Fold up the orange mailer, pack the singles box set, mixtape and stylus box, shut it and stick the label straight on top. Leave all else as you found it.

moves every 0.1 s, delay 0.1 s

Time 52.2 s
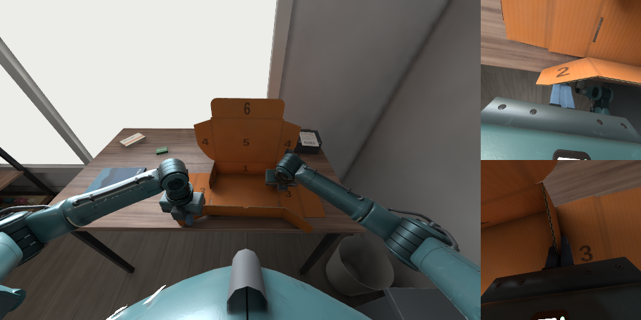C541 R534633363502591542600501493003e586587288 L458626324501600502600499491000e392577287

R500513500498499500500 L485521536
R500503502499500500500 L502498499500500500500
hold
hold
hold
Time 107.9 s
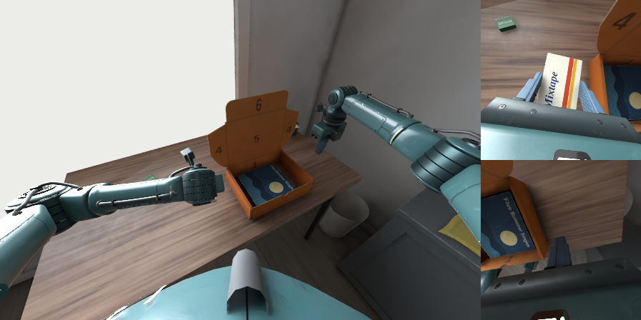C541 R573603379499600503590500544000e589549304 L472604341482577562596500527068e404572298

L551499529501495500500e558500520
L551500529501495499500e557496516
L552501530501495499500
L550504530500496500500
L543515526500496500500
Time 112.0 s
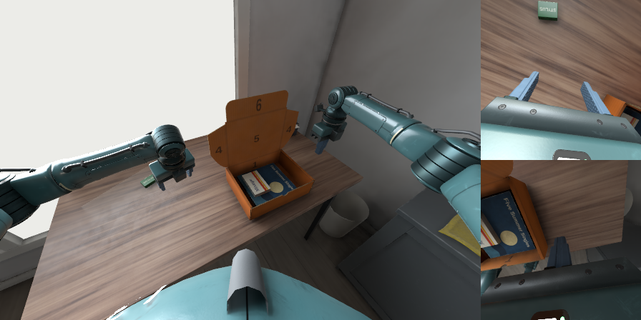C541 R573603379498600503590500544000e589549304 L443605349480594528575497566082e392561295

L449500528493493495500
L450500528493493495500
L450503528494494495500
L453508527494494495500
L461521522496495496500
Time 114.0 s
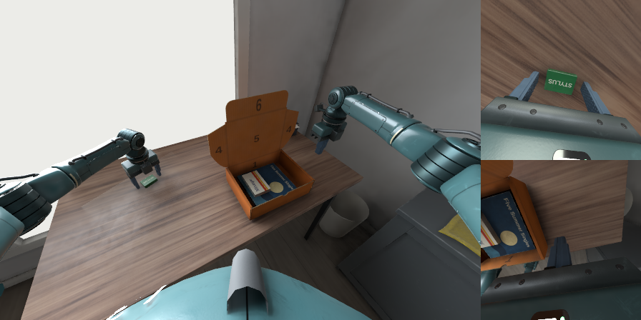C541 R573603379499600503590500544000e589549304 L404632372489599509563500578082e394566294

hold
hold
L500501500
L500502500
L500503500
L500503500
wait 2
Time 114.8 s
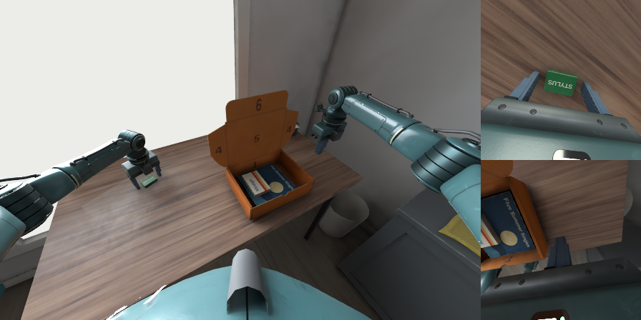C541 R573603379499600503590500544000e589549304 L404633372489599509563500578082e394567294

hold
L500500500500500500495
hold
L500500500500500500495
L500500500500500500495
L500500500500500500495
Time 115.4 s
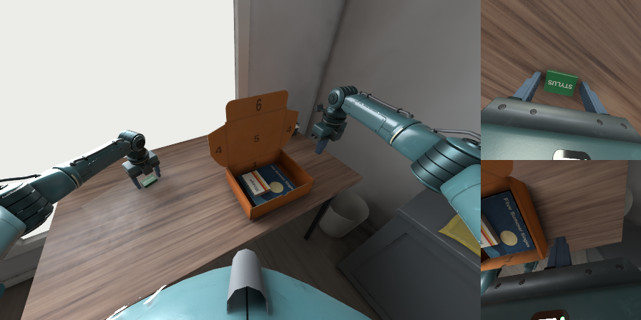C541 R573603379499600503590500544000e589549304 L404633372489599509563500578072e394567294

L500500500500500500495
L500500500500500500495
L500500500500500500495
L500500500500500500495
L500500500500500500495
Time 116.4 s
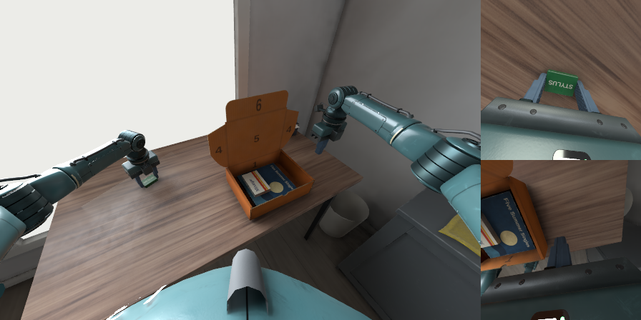C541 R573603379499600503590500544000e589549304 L404633372489599509563500578054e394567294

R493499487 L500485500
R488499476501505500500e525503485 L501472500
R482499465503510501500e533503479 L502460500500501500500
R478499458504514501500 L505454497500503500500
R476498453505517501500 L516456491500507500500e489483497
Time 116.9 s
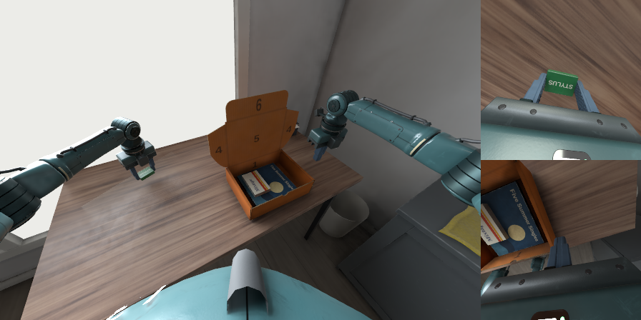C541 R567603367499600507594499534000e599550298 L404619371489599509564500577054e391563294

R474498450505520502500 L529464484499510500500e490485496
R474498451505520502500 L540477477499512500500e493494495
R477499457505518502500 L547490474499514499500
R484500470503512501500 L549497473499514499500
R490500482501506501500 L552499471500513500500
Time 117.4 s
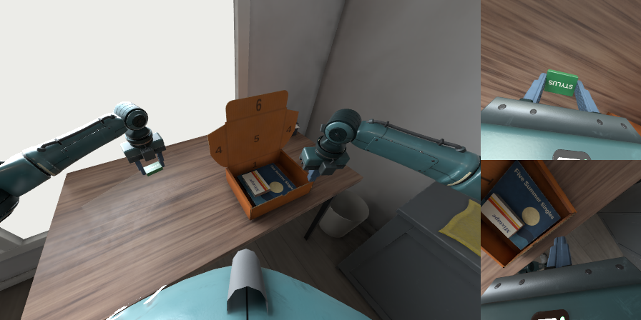C541 R555602343500599516600499503000e611553286 L421605362491599511577500564054e387558291

R496500492500503501500 L552499471500513500500
L551499472499514499500
R500500500 L551500474499514499500e515504512
L552500477500514500500
L554499485500513500500
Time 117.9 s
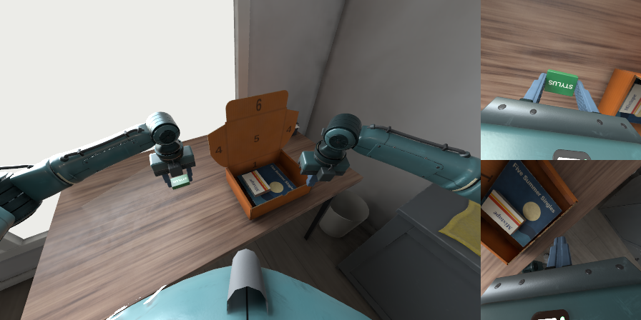C541 R552602338500599517600500496000e612554285 L452604344494599513592500539054e392561295

L557499494500513500500
L556499505500513500500
L556500512500514499500
L556500517500514499500e548495520
L555500520500513499500e550491518
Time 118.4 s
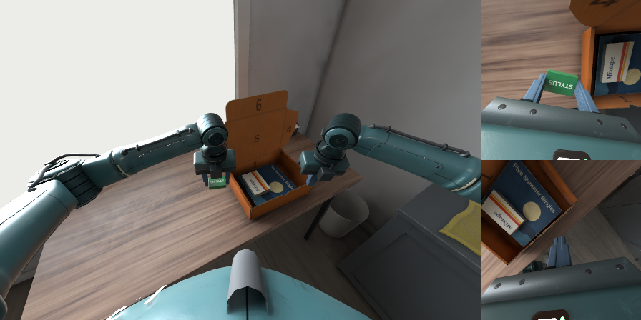C541 R552602338500599517600500497000e612554285 L484604345498599514599500514054e414563307

L554500520500512500500
L551500518501510500500
L541500515501505499500
L529500511500502499500
L516500507
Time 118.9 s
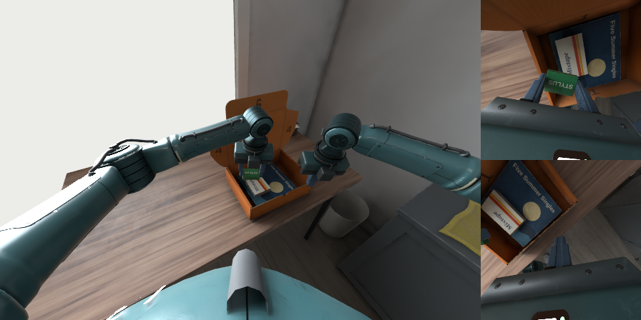C541 R552602338500599517600500497000e612554285 L510604353500599513600500497054e441559313

L506500503
hold
hold
hold
B500498502
B500494504
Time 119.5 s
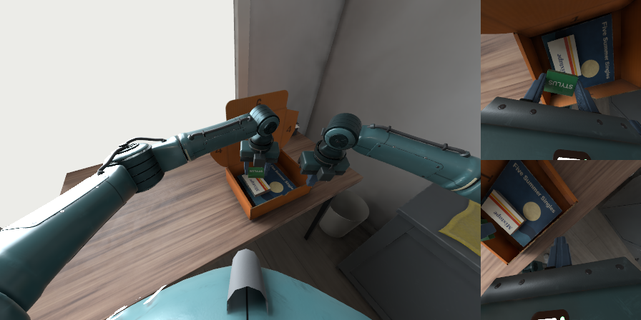C541 R552602338500599517600500497000e612554285 L513604355501599514600500497054e446558313

B501490507
B501487510
B501484513
B501481516
B501477518
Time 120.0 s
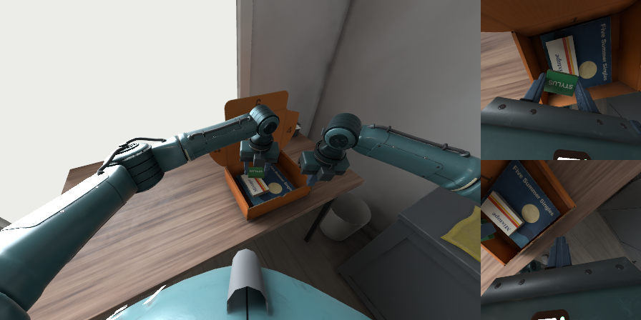C541 R552602338500599517600500497000e612554284 L513604355501599514600500497054e445558314

B501474520
B502472522
B502470524
B502468525
B502466527
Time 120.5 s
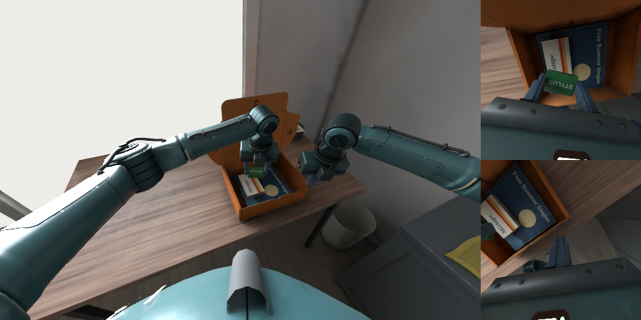C541 R552602338500599517600500497000e611554284 L513604355501599513600500497054e445558314

B503464528
B503463530
B503462530
B502462530
B502462530
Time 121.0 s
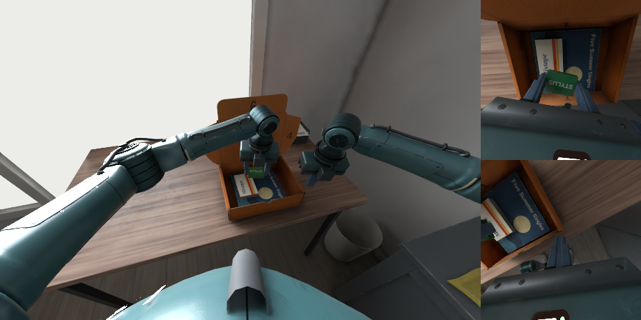C541 R552602338500599517600500497000e611554284 L513604355501599514600500497054e445558314

B503463529
B503463529
B503464529
B502465528
B502467526
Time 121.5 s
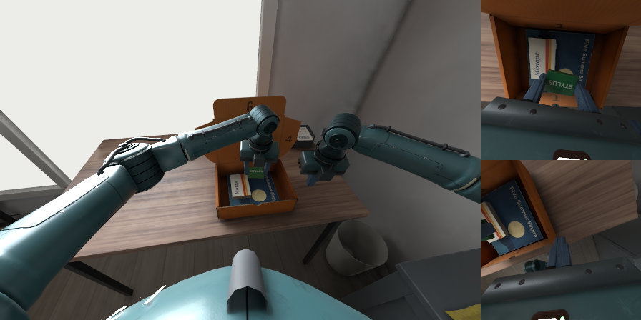C541 R552602338500599517600500497000e611554284 L513604355501599514600500497054e444558314

B502469524
B502471523
B502473521
B501476519
B501480517
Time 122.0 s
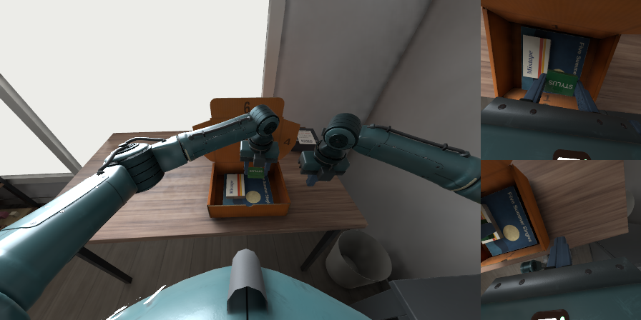C541 R552602338500599517600500497000e611554284 L513604355500599514600500497054e445558314

B501483514
B501486511
B501489508
B500493506
B500496503
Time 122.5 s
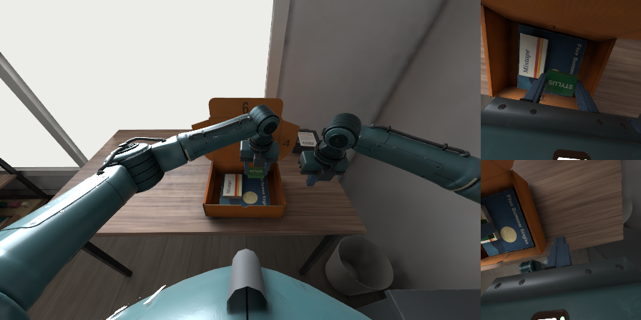C541 R552602338500599517600500497000e612554285 L513604355500599514600500497054e445558313

hold
hold
hold
L500502500
L501512500
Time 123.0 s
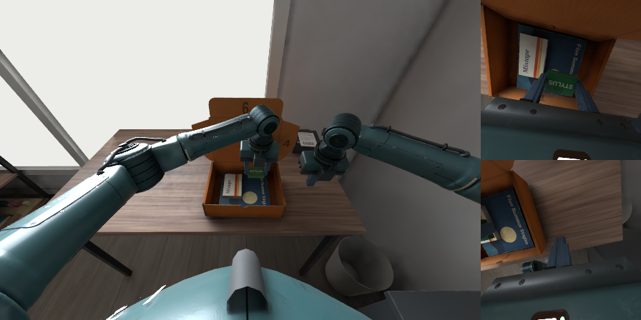C541 R552602338500599517600500497000e612554285 L513604355501599514600500497054e446558313

L501525500
L501538500
L502545500
L502538500
L502526500
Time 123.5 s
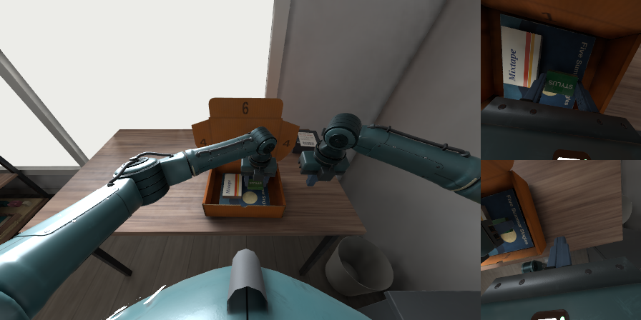C541 R552602338500599517600500497000e612554285 L513622355500599513600500497054e447566311

L501514500
L500505500
L500501500
hold
hold
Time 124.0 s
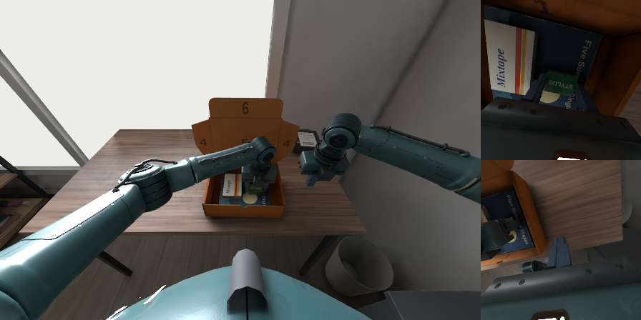C541 R552602338500599517600500497000e612554285 L514627355501599514600500497054e449569309

hold
R499495503500500500540 L500499500500500500513
R498490506500500500540 L500498500
R497485510498502503540 L500490500
R496481513496506506540 L499482499
R496479514492511511540 L497478490499500500500e490491505
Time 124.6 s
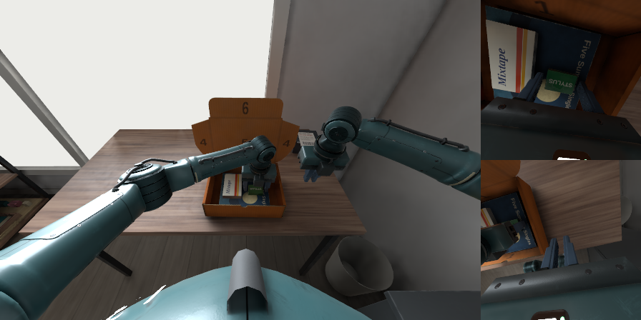C541 R551599340500599517600501496012e611552287 L514626355500599513600500497067e448568310

R496479514489515515500 L494481478496500500500e486494504
R496478514487518518500 L491490466493500500500
R496479514487519518500 L490499460492500500500
R495480514487519519500 L491503466492500501500
R495479514487518519500 L494503477494500501500
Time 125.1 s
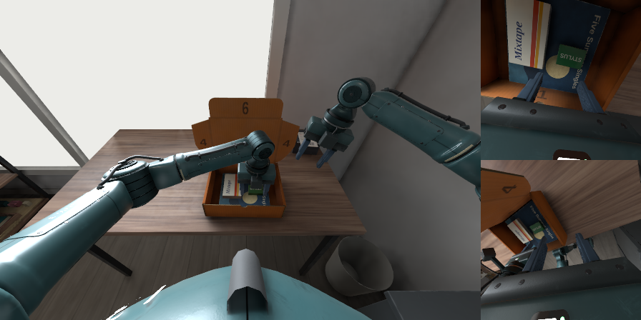C541 R549586349474596500590525465056e607551291 L510618341501600506600499497067e440568310

R496480514487518518500 L497502488
R496480514487519518500
R496479514487519519500
R496479514487518519500 L501500500
R496480514487518518500
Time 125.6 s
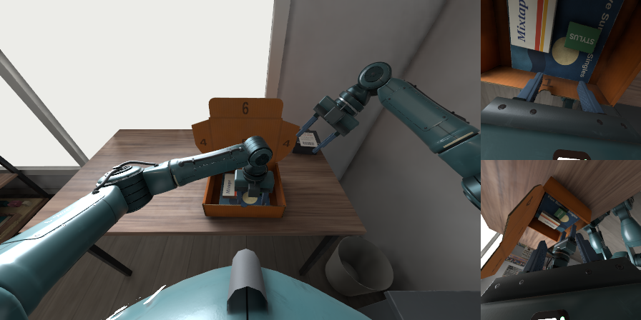C541 R547574357440579493559538429056e605552293 L508619335500600500600500497067e438570309

R496480515486519518500
R495480515487519519500e501505499
R494481516487519519500e503505496
R493483517487518518500
R491485518487518518500
